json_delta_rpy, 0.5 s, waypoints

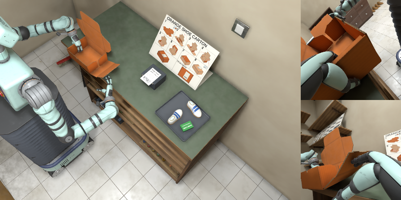R 400 -232 67, 4 96 -28, 85 11 51, 81, tips 13 -10 103, 17 89 104, 4 90 106. L 472 107 16, -8 -2 -100, 0 100 -2, 3, tips 13 -28 104, 17 -44 104, 4 -45 103. Base. Camera -51 -1024 1503, 36 31 -88, 70 -71 4

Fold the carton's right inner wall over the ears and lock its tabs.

{"right": {"position": {"x": 47.8, "y": 58.4, "z": 33.0}, "rotation": {"roll": -22.9, "pitch": -33.2, "yaw": 26.1}, "index": {"index_x": 0.4, "index_y": 0.2, "index_z": -0.1}}, "left": {"position": {"x": -0.4, "y": 0.1, "z": -8.7}, "rotation": {"roll": 0.3, "pitch": 0.3, "yaw": -0.1}, "grip": 0.00, "thumb": {"thumb_x": 3.1, "thumb_y": -26.5, "thumb_z": -11.7}, "index": {"index_x": -1.3, "index_y": 17.3, "index_z": -9.1}, "middle": {"middle_x": 0.0, "middle_y": 3.7, "middle_z": -1.4}}, "base": {"forward": 0.1, "left": 0.0, "turn_left": 0.0}}
